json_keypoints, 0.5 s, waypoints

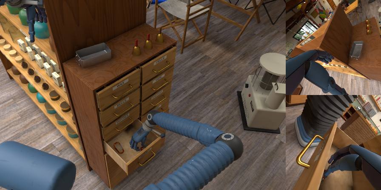R 616 -290 47, 2 -4 -100, -50 86 -5, 26, tips 15 21 145, 23 62 142, 6 62 142, -11 63 137. L 622 118 845, 0 0 -100, -100 0 0, 116, tips 15 27 139, 23 -111 142, 6 -111 142, -10 -112 137. Camera -230 -296 1402, 69 1 -73, 3 -100 2
{"right": {"points": [613.8, -284.9, 167.1, 627.9, -309.8, 48.3, 604.9, -270.5, 46.1], "thumb": [14.7, 21.2, 144.7], "index": [23.1, 61.5, 142.4], "middle": [6.2, 62.1, 142.0], "ring": [-10.6, 62.7, 137.4]}, "left": {"points": [622.5, 118.2, 965.2, 554.1, 118.4, 845.4, 690.3, 118.5, 845.0], "thumb": [15.1, 26.9, 138.8], "index": [23.0, -110.9, 142.2], "middle": [6.0, -110.8, 142.1], "ring": [-10.5, -111.5, 137.5]}}

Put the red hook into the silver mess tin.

{"right": {"points": [611.0, -288.2, 131.9, 626.0, -313.4, 13.3, 603.0, -274.0, 10.8], "thumb": [14.8, 21.1, 144.7], "index": [23.1, 61.6, 142.4], "middle": [6.2, 62.1, 141.9], "ring": [-10.9, 62.9, 137.5]}, "left": {"points": [622.5, 118.3, 965.7, 554.2, 118.4, 845.8, 690.4, 118.4, 845.6]}}
